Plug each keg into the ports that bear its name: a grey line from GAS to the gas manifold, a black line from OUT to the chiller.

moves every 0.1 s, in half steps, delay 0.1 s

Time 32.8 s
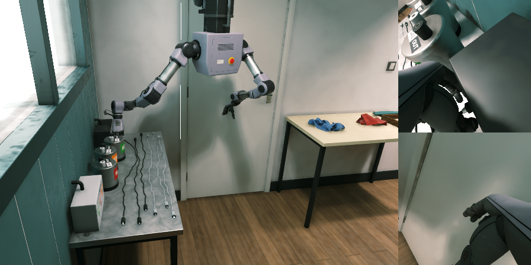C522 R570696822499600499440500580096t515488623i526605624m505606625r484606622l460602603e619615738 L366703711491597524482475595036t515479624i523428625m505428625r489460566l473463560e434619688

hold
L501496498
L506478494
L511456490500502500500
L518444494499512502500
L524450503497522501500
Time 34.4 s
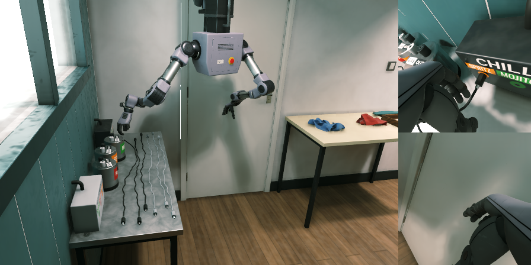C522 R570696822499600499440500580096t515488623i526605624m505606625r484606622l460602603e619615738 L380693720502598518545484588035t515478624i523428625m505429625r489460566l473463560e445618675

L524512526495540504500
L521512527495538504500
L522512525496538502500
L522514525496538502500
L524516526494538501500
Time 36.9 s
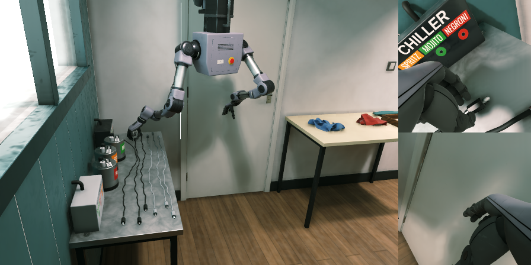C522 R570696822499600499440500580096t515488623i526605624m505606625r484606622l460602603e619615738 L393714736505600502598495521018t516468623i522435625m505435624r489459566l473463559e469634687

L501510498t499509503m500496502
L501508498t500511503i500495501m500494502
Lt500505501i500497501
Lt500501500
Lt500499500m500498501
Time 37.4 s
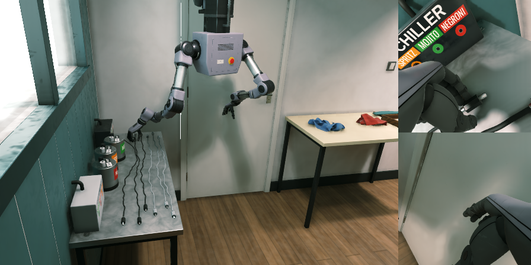C522 R570696822499600499440500580096t515488623i526605624m505606625r484606622l460602603e619615738 L393716736505600502598495521026t515475625i522435625m505434625r489460566l473463560e469634688

Lt500496500i500499501m500500501
Lt500493500i500503501m500504501
Li500504500m500504500
Lt500494500i500505500m500505500
Li499506500m500505500
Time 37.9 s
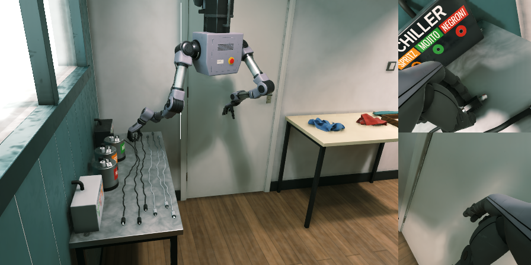C522 R569696822499600499440500580096t515488623i526605624m505606625r484606622l460602603e619615738 L393716736504600502598495521017t515469625i522437626m505437625r489460566l473463560e469634688

Lt500499499i500501500m500505500
Lm500505500
Lm500506500
Lt501491498i499506499m500502499r500499499
Lt502480494i499512497m500506496r500500497l500500498
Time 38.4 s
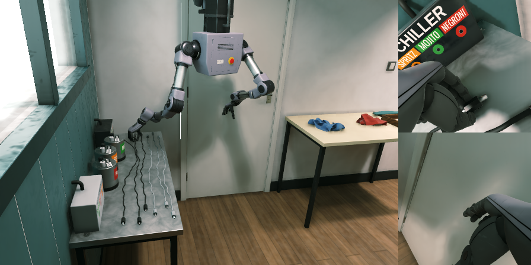C522 R569696822499600499440500580096t515488623i526605624m505606625r484606622l460602603e619615738 L393716736504600502598495521014t515470625i522438626m505444626r489460566l473463560e469634688

Lt503470488i499516494m500510493
Lt504469487i499517494m500513493r500500497l500500497
Lr500500497
Lr500500497l500500498
Lr500500497l500500498
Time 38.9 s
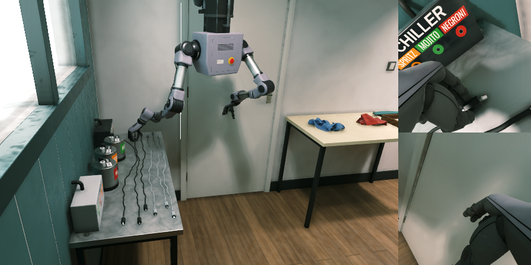C522 R569696822499600499440500580096t515488623i526605624m505606625r484606622l460602603e619615738 L393716736504600502598495521011t514466624i522439626m505443625r489460562l473463556e469634688

Lt504470487i499517493r500500497l500500498
hold
Lm500514493r500499498l500499498
L503504499
hold
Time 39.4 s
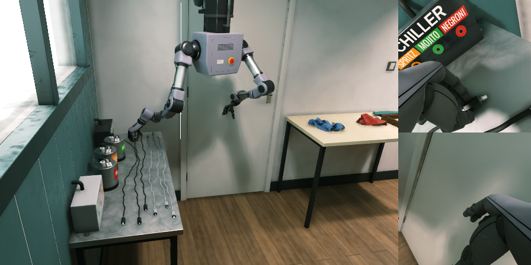C522 R569696822499600499440500580096t515488623i526605624m505606625r484606622l460602603e619615738 L393716736504600502598495521010t514466624i522439626m505443625r488459558l473462553e469634688

Lr500499499l500499498
L503500499
L503480499501498498500
L503456499501492498500r500499499l500499499
L497440498501482498500
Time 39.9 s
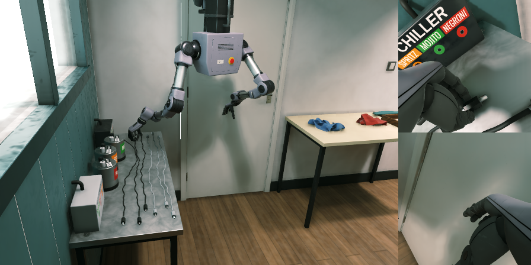C522 R570696822499600499440500580096t515488623i526605624m505606625r484606622l460602603e619615738 L393712736505600503597495524010t514466624i522439625m505443625r488458556l472461551e469633685

L496442500504472498500
L494458499504466498500
L495480497504464498500
L494492499505462496500
L494494499505462496500
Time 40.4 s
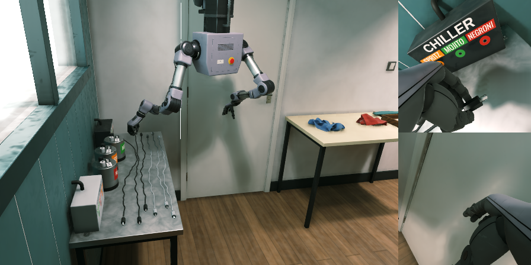C522 R570696822499600499440500580096t515488623i526605624m505606625r484606622l460602603e619615738 L392703736505599508586491550010t514466624i522439625m505443625r488457556l472460551e465632685

L492494497505462496500
L493494496504462498500
L495496497502462497500
L494496499503462495500
L494498499505464496500
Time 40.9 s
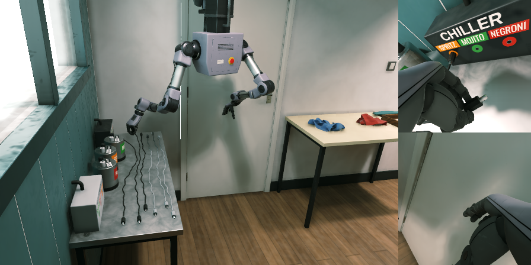C522 R570696822499600499440500580096t515488623i526605624m505606625r484606622l460602603e619615738 L391701735505599514564486576010t514466624i522439625m505443625r488457556l472460551e460633689

L495500497504464498500
L498502496504464498500
L496502500505462496500
L494502499505462496500
L494502499505464496500
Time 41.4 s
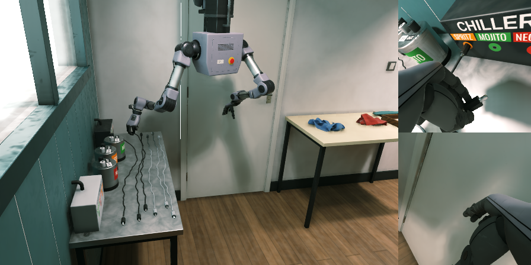C522 R570696822499600499440500580096t515488623i526605624m505606625r484606622l460602603e619615738 L389702735502598520536481592010t513466624i522439625m505443625r488457556l472460551e456633693

L495504497505464496500
L495504497504464498500
L495504497504462498500
L497504498505462496500
L496504500505466496500
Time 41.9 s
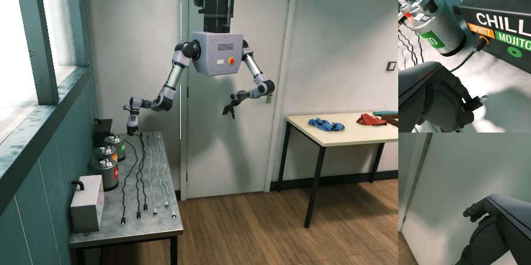C522 R570696822499600499440500580096t515488623i526605624m505606625r484606622l460602603e619615738 L388703734497597524503476597010t513466624i522439625m505443625r488457556l472460551e451632695

L496504500504468498500
L497504498502472497500
L497502498502478497500
L497500498501488498500
L500500500
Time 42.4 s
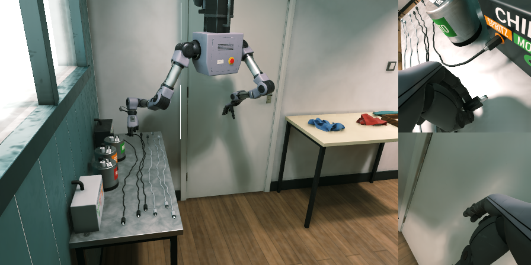C522 R570696822499600499440500580096t515488623i526605624m505606625r484606622l460602603e619615738 L387703734494597525482474595010t513466624i522439625m505443625r488457556l472460551e447631697

hold
hold
L479500496500498500500
L458498492500494500500
L440496491502492501500
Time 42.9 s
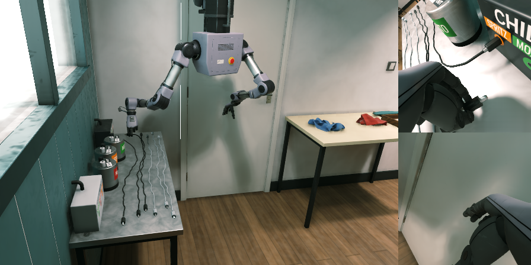C522 R570696822499600499440500580096t515488623i526605624m505606625r484606622l460602603e619615738 L383704733494597525480474595010t513466624i522439625m505443625r488457556l472460551e444630698

L435496488501492503500
L441496489499492502500
L447496491
L458498492
L466500493
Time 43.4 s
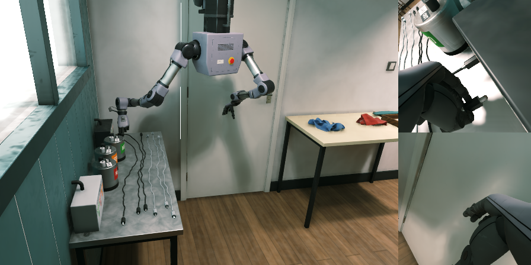C522 R570696822499600499440500580096t515488623i526605624m505606625r484606622l460602603e619615738 L368703731492597524475474593010t513466624i522439625m505443625r488457556l472460550e435627705

L479500496
L485500498
L485498498501498503500
L482496498
L486494500
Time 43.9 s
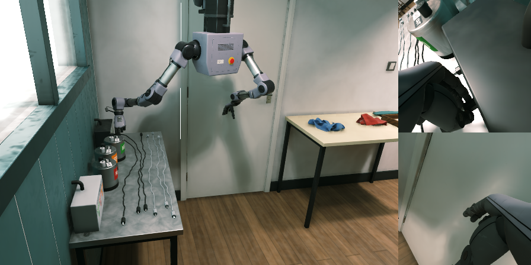C522 R570696822499600499440500580096t515488623i526605624m505606625r484606622l460602603e619615738 L364703730491597525475474593010t513466624i522439625m505443625r488457556l472460550e433626708

hold
hold
hold
L483492501500502504500t506466484i498520492m500516491
L477490500t507462481i498522491m500518490
L471488501t507461480
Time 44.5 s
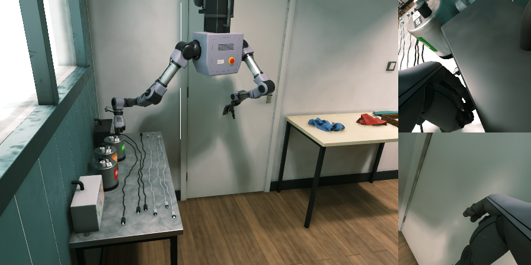C522 R570696822499600499440500580096t515488623i526605624m505606625r484606622l460602603e619615738 L364703730490597524475474593010t513466624i522439626m505443625r488457556l472460551e432626708

L471488501500500504500i498523491
L466484502501500506500m500519489
L460482501
L455480500502502508500
L452478501
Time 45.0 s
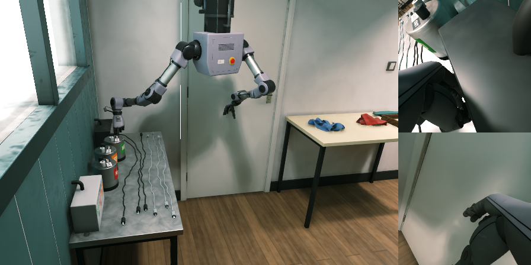C522 R571696822499600499440500580096t515488623i526605624m505606625r484606622l460602603e619615738 L362703730491596525474474593010t512464624i522438626m505441626r488457556l472460551e431625710

L458480502t508462480i498525490m500521489
L461478502
L473486502499502506500
L487492501498502503500
L497498501500502500500
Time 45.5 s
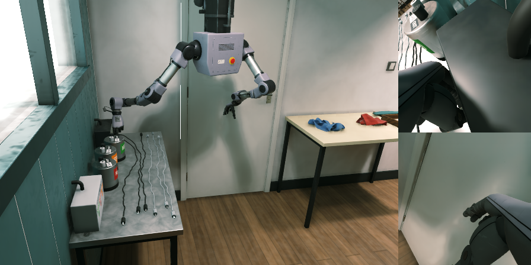C522 R571696822499600499440500580096t515488623i526605624m505606625r484606622l460602603e619615738 L361703730490597524475474593010t511463623i522437627m505441626r488457556l472460550e431625710

L506502499
L507502500
L506502501500500500500
L504502500
hold
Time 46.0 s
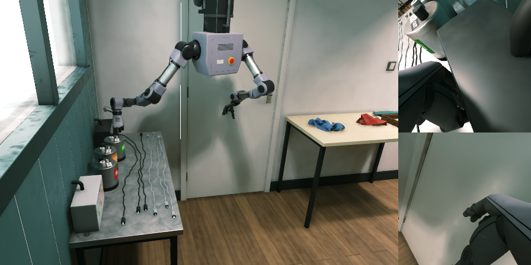C522 R569696822499600499440500580096t515488623i526605624m505606625r484606622l460602603e619615738 L362703729491597524475474593010t513464624i522438627m505441626r488457556l472460550e432625709

hold
Lt506473487i499517493m500514492r500501502l500501502
Lt503495497i500503497m500499497r500502506l500501504
Lt502511500i501492499m500489499r500503507l501503506
Lt502513500i501491499m500487500r500502507l501502506
Lt501514501i501491500m500489501r500500505l500501505
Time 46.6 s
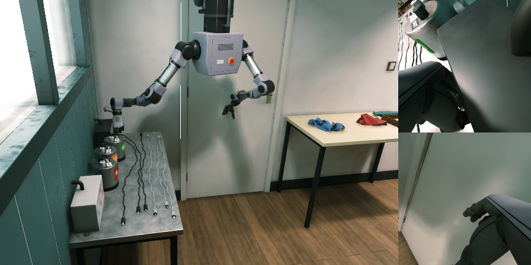C522 R570696822499600499440500580096t515488623i526605624m505606625r484606622l460602603e619615738 L362703730491597525475474593020t515469623i522434625m505435624r489460562l473463556e432626709

Lt500506501i500496500m500496501
Li500499500
Lt500499500i500501500
hold
L500496500
L505478496
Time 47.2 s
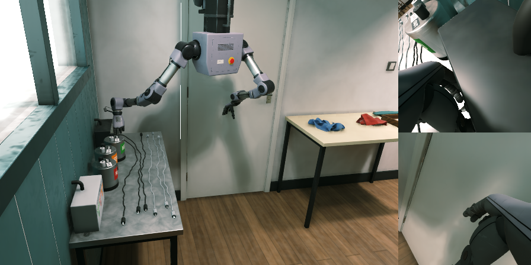C522 R570696822499600499440500580096t515488623i526605624m505606625r484606622l460602603e619615738 L363703729491597524475474593035t515478624i523428625m505428626r489460566l473463559e432626709

L513458491500502500500
L521446492498510499500
L529448502497520501500
L531468515496530502500
L528490522496534502500
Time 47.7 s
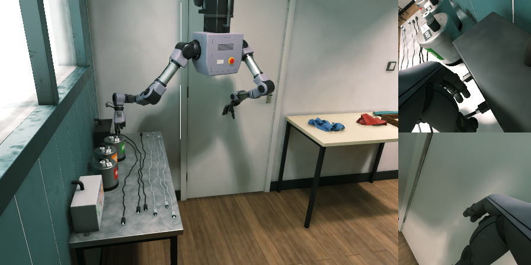C522 R570696822499600499440500580096t515488623i526605624m505606625r484606622l460602603e619615738 L367692729492597524484475596035t515478624i523428625m505428626r489460566l473463559e434623696

L528502527497536501500
L528504527496536502500
L528504527494538501500
L527504529496538502500
L527504529496536502500
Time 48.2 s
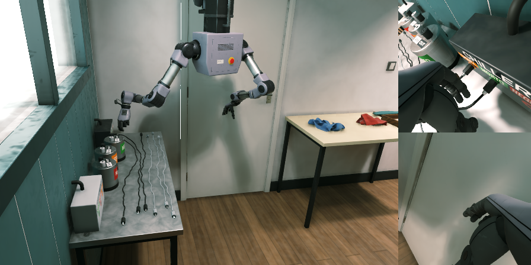C522 R570696822499600499440500580096t515488623i526605624m505606625r484606622l460602603e619615738 L375692735498598521516479596035t515478624i523428625m505428626r489460566l473463559e442628696

L528506527495536504500
L528506527495536504500
L528508527496536502500
L530508528496538502500
L530510528496538502500
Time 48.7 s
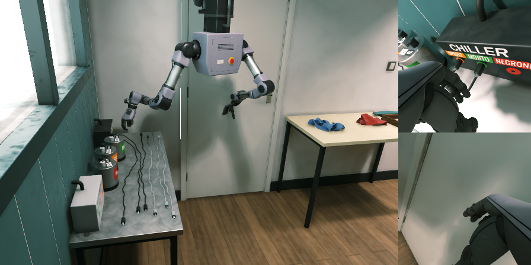C522 R570696822499600499440500580096t515488623i526605624m505606625r484606622l460602603e619615738 L382694742502598517547484587035t515478624i523428625m505428626r489460566l473463559e453634698

L530512528495536504500
L529512530495536504500
L529512530496536502500
L530514528496536502500
L530516528496536502500
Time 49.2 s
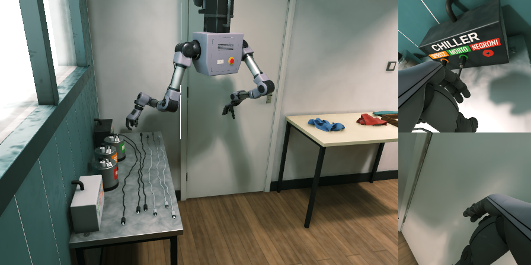C522 R570696822499600499440500580096t515488623i526605624m505606625r484606622l460602603e619615738 L390697750505599512573488567035t515478624i523428625m505428626r489460566l473463559e464638701

L531516529496536502500
L531516529496536502500
L530516528496536502500
L526520526496534502500
L522526521496532502500
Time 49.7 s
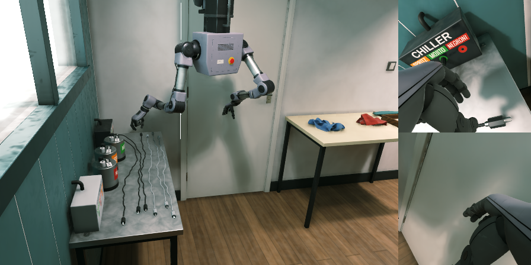C522 R570696822499600499440500580096t515488623i526605624m505606625r484606622l460602603e619615738 L397701757506600506591492540035t515478624i523428625m505428626r489460566l473463559e474640704

L517532515498526503500
L509534508499520502500
L503524502500512500500
hold
hold
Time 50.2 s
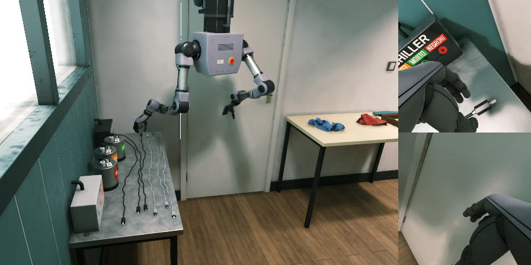C522 R570696822499600499440500580096t515488623i526605624m505606625r484606622l460602603e619615738 L400708759505600503597494523035t515478624i523428625m505428626r489460566l473463559e477640705

hold
L498504503499502502500t500499500i500501500m500502499
L497510505499504502500t500496500i500504500m500505499
L496516507499504502500m500504500
L497520505499504502500t500496500i500501500m500502500
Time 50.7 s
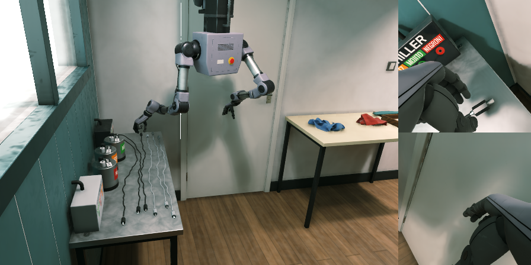C522 R570696822499600499440500580096t515488623i526605624m505606625r484606622l460602603e619615738 L400709760504600503598495521028t515475624i522432625m505432625r489460566l473463559e477641706

L498524503t501484496i499507499m500507498r500500498l500499498
L500528500t500499500i500501500m500501500r500501500l500499500
L500526500t500492498i500505499m500505499r500500499l500500499
L500520500t499508502i500497501m500497501r500500501l500500501
hold
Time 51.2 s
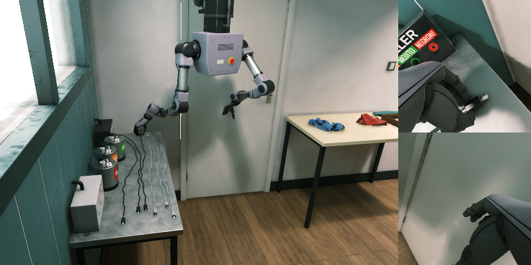C522 R570696822499600499440500580096t515488623i526605624m505606625r484606622l460602603e619615738 L400716761504600502598496520017t515467623i522435625m505436624r489460565l473462559e476641708

Lt500508502l500500501
Lt500503501
Lt500501500i500497501
Lt500496500i500500501m500501501
Lt500493499i500504500m500504500
Li500505500m500505500
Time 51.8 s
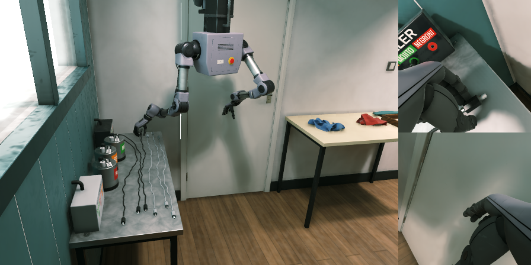C522 R570696822499600499440500580096t515488623i526605624m505606625r484606622l460602603e619615738 L399716761504600502598496520023t515472625i522436625m505434625r489460566l473462560e476641708

Lt500495500i499506500m500505500
L503504499t500501500i500501500m500505500
Li500500499m500505500
Lm500505500
Lm500505500
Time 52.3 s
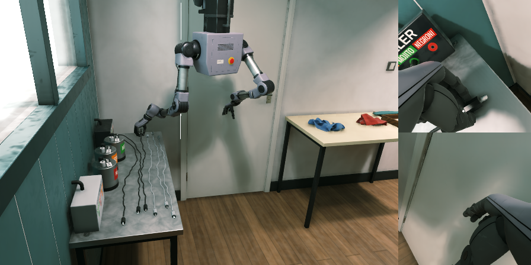C522 R569696822499600499440500580096t515488623i526605624m505606625r484606622l460602603e619615738 L399716761503600502598496520016t515470624i522438625m505442625r489460566l473462560e476641708

Lt501494499i500502500m500501499
Lt502482495i499507498m500505497r500500498l500500498
Lt503472490i499512496m500510494r500500497
Lt503471488i499514495m500513493r500500497l500500497
Li499515495r500500497
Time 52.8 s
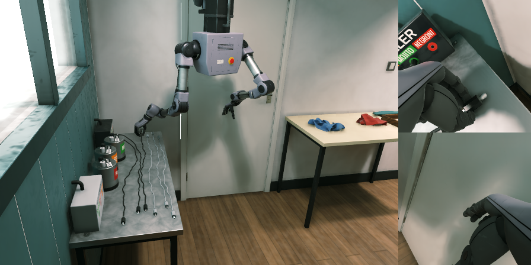C522 R569696822499600499440500580096t515488623i526605624m505606625r484606622l460602603e619615738 L399716761503600502598496520011t515467624i522438625m505444625r489460564l473462558e476641708

Lm500514493r500500497l500500498
Lr500500497l500500498
Lt503472488r500500497l500500498
hold
Li499516495r500499497l500499498
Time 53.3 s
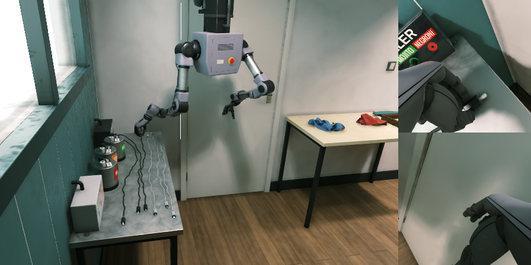C522 R569696822499600499440500580096t515488623i526605624m505606625r484606622l460602603e619615738 L399716761503600502598496520010t515466624i522438625m505444625r489460559l473462554e476641708

hold
hold
L503480499501496498500i499516494m500515493r500499499l500499498
L501456498501492498500
L495440497502482497500
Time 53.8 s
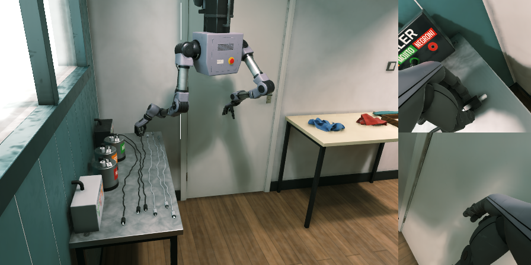C522 R570696822499600499440500580096t515488623i526605624m505606625r484606622l460602603e619615738 L400713761504600503598496522010t515467624i522439626m505444625r488458556l472461552e477641707

L490442496502472497500
L486458496504464498500
L485480493505462496500
L485492490505462496500
L484492492503464495500
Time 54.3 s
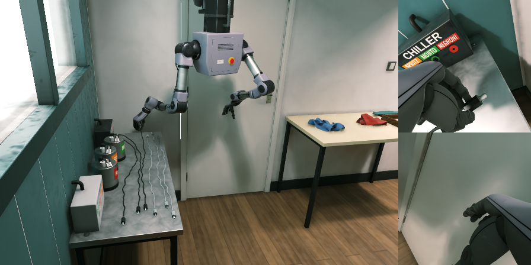C522 R570696822499600499440500580096t515488623i526605624m505606625r484606622l460602603e619615738 L397703759505600508588492547010t515467624i522439625m505444625r488458556l472460551e472641708

L485494493503462495500
L484494492504462498500
L485496490504462498500
L484498492504462498500
L485500493505462496500
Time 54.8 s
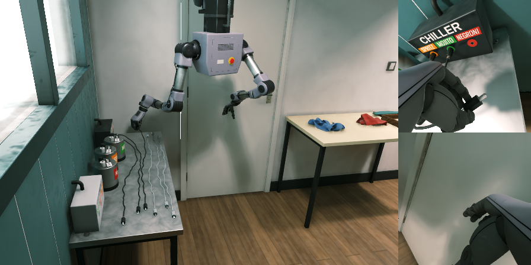C522 R570696822499600499440500580096t515488623i526605624m505606625r484606622l460602603e619615738 L393701757505599513567487573010t515467624i522439625m505444625r488458556l472460551e465640712

L485500493505462496500
L486500492505462496500
L487500494505464496500
L486502492502464497500
L486502492502462497500
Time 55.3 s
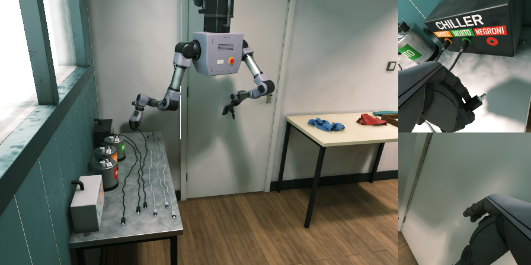C522 R570696822499600499440500580096t515488623i526605624m505606625r484606622l460602603e619615738 L389702756502598519539482590010t515467624i522439625m505444625r488458556l472460551e458639715

L485504493505462496500
L487504494505464496500
L486504492505462496500
L487504494505462496500
L488504493504464498500
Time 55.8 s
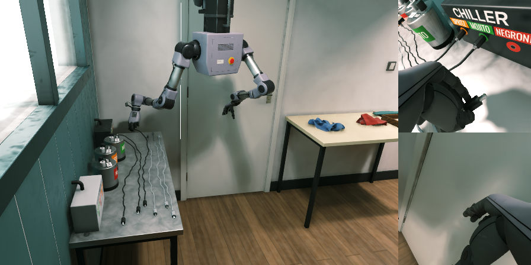C522 R570696822499600499440500580096t515488623i526605624m505606625r484606622l460602603e619615738 L386703754498597523506477597010t515467624i522439625m505444625r488458556l472460551e451637717

L488504493504468498500
L490504494504474498500
L490502496504478498500
L496502500501488498500
hold
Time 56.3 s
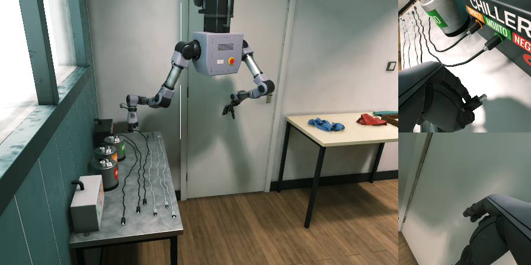C522 R570696822499600499440500580096t515488623i526605624m505606625r484606622l460602603e619615738 L383704753494597525482474595010t515467624i522439625m505444625r488458556l472460551e446635718

hold
hold
L480498495
L459498491
L439496488
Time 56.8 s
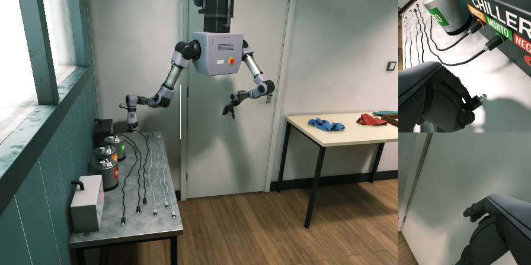C522 R570696822499600499440500580096t515488623i526605624m505606625r484606622l460602603e619615738 L381704752494597525481475595010t515467624i522439625m505444625r488458556l472460551e443634719

L435496488501500503500
L440496486
L448498489
L459498491
L466498493
